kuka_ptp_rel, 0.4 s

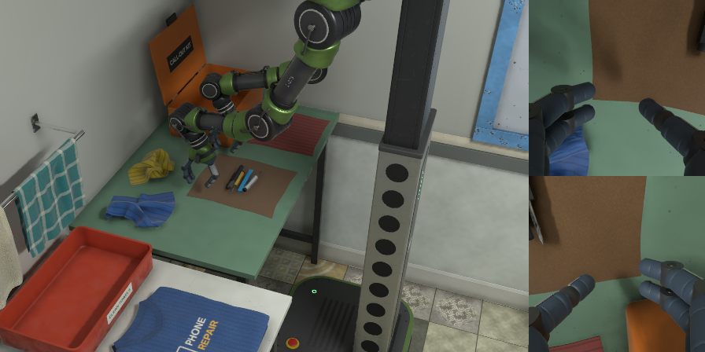R joints -11 17 60 6 -108 11, 507 -132 56, 14 0 -99, 99 0 14, 40, tips 0 -29 145, 12 28 146, -12 28 146. L joints -17 20 56 9 -106 17, 510 78 57, 14 0 -99, -99 0 -14, 40, tips 0 29 146, 12 -28 147, -12 -28 147. Torso joints 806. Base. Camera -278 1647 1401, 27 -75 -60, -94 -34 1

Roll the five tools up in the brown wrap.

R: PTP_REL {A1 -0.09, A2 -0.35, A3 1.04, A4 0.07, A5 -0.65, A6 0.17}
R: GRIP(39.9)
L: PTP_REL {A1 -0.08, A2 -0.26, A3 0.90, A4 0.06, A5 -0.59, A6 0.18}
L: GRIP(39.8)
SET_torso({t1 -14.2})
